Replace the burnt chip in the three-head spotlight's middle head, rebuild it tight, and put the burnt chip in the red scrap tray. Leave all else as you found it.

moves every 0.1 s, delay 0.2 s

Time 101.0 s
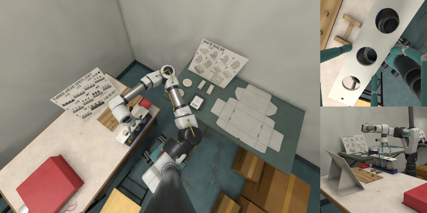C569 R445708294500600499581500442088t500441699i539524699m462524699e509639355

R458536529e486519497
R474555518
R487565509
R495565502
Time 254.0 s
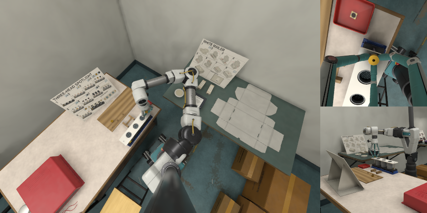C569 R470716321500600500553500415019t500484699i513510699m487508699e548648361

R501499500500578500500
R501499500500578500500t500512496i485487494m514491494
R501499499500578500500t500504499i495496498m505497498
R501499499500575500500t500499500i501500500m499500500e503496499
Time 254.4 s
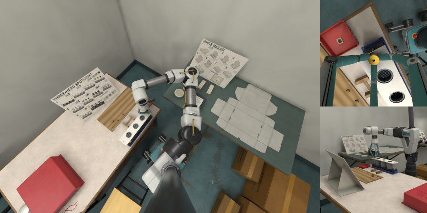C569 R470716321500600500473500404019t500484699i513510699m487508699e549647361

R501499499500556500500t500499500i501501500m499501500
R500499498500529500500t500498500i501501500m499501500
R500499498500491500500t500498500i501501500m498500500
R500498499500459500500t500496500i502502500m497501500
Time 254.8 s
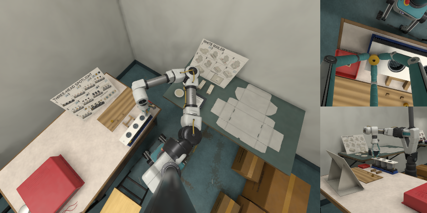C569 R470716321500600500420500440024t500482699i515511700m485510699e549646360

R500498499500437500500t500498500
R500498499500426500500t500498500i503500500m497501500
R500499498501423500500e502503500
R500499498501422500500
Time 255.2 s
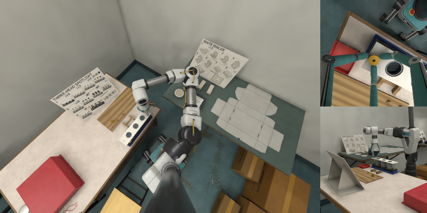C569 R470715321500600500460499409029t500479699i517513700m482511699e549647360

R500499498501422500500i501499499
R500499499500422500500e502501499
R500499499500422500500t500499500
R500499499500422500500
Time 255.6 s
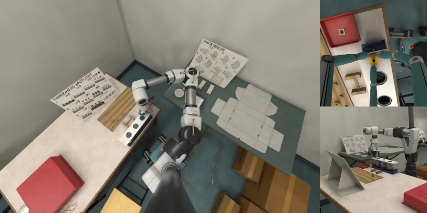C569 R470715321500600500540500409031t500478699i519511699m481511699e549648360

R500499498501422500500
R500499499501422500500
R500499499501422500500e503503500
R500499498500422500500
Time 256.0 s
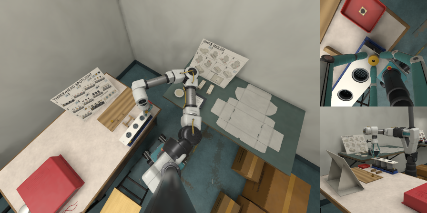C569 R470715321500600500595500468032t500477699i519511699m481511699e548649361

R500499498500422500500
R500499498500422500500e505503500
R500499499500421500500
R500498499500421500500
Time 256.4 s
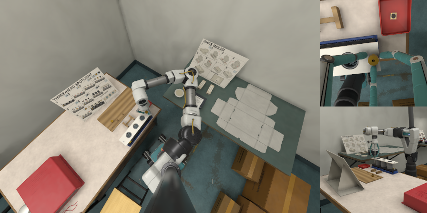C569 R470715321500600500587500549032t500477699i519511699m481511699e548649361

R500498499500422500500e502502499
R500499499500422500500
R500499498500422500500
R500499498500422500500
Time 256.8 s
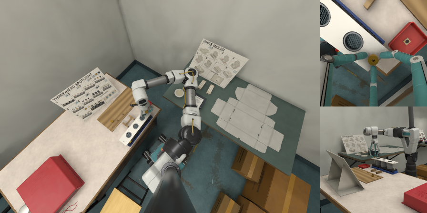C569 R470715321500600500522500598032t500477699i519511699m481511699e548650361

R500499498500422500500e504503500
R500499499500422500500
R500499499500422500500
R500499499500422500500t500502500i499499500m502499500e502501499
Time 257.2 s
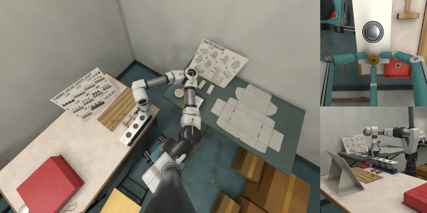C569 R470715321500600500442500582032t500477699i519511699m481511699e548651361

R500499499501422500500t500504500i497498500m504498500
R499499498501425500500
R500498498500445500500t500504500i497498500m504498500
R500499498500467500500t500504500i497498500m504498500
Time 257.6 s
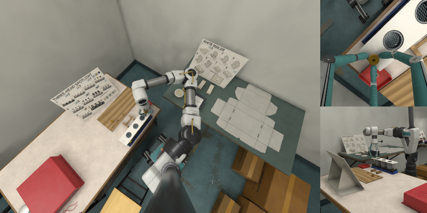C569 R470716321500600500401500513025t500481699i517510699m484509699e548652361

Rt500504500i497498500m504498500
Rt500501500i499499500m502499500
Rt500506498i492494497m510495496
Rt500512496i484490494m518491493
